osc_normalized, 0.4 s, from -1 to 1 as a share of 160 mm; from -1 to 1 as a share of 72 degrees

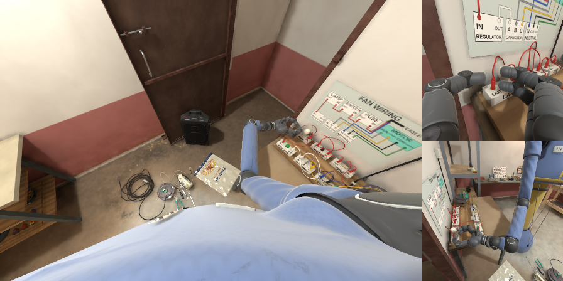R 694 -683 879, -5 -100 -3, -100 5 -5, 24, tips 0 -24 158, 15 23 160, -15 23 160. Base. Camera 126 -10 1673, 53 -4 -85, -8 -100 0

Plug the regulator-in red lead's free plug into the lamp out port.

[0.069, 0.276, 0.145, 0.143, 0.013, -0.115, 0.69, 0.000, 0.000, 0.000, 0.000, 0.000, 0.000, 0.000, 0.000, 0.000, 0.002, 0.000, 0.001]
